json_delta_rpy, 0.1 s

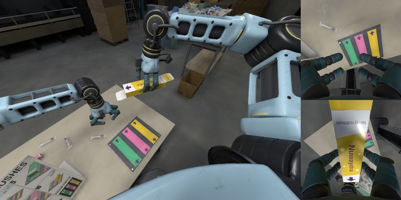R 447 -121 1270, 5 18 -98, -100 -4 -5, 46, tips 19 -31 131, 19 31 131, -19 31 131, -19 -31 131. L 444 93 1086, -5 -2 -100, 16 -99 2, 31, tips 19 24 109, 19 -23 109, -19 -23 109, -19 24 109. Base. Head -20 50. Camera 127 -27 1564, 60 -22 -77, -34 -94 0

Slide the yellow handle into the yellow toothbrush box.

{"right": {"grip": 0.28}, "left": {"position": {"x": 2.9, "y": 6.1, "z": -11.5}, "rotation": {"roll": -0.1, "pitch": -0.5, "yaw": -7.7}}}
